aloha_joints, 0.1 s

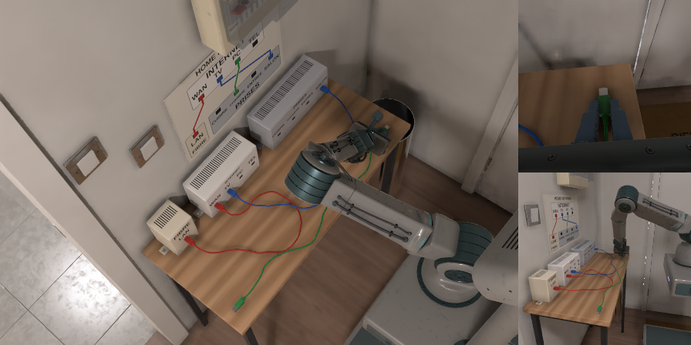R joints -23 62 -48 122 117 -7 149, 451 -275 23, 0 -76 -66, -100 0 0, 14. Torso joints 517. Base. Camera 4 608 1574, 37 -32 -87, -77 -63 -10
[-0.395, 1.084, -0.844, 2.121, 2.041, -0.128, 2.605, 0.12, 0.517, 0.000, 0.000, 0.000]

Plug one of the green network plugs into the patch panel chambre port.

[-0.536, 1.174, -1.034, 2.191, 2.022, 0.091, 2.603, 0.00, 0.516, 0.000, 0.000, 0.000]
